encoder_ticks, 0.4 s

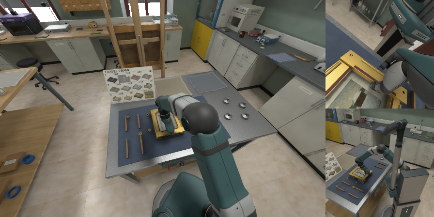R joints -59 47 86 80 -170, 315 377 90, 12 -1 -99, -64 -77 -7, 19, tips 14 22 124, 15 68 126, 7 45 62. Torso joints 690. Base. Head 36 51. Camera 1 218 776, 51 37 -78, 59 -81 0
1381,2582,3029,2961,118,19,14,22,124,15,68,126,7,45,62,690,0,0,2048,2457,2629

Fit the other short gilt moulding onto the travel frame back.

1380,2587,3023,2962,118,4,14,34,122,17,57,123,7,45,62,690,0,0,2048,2458,2629
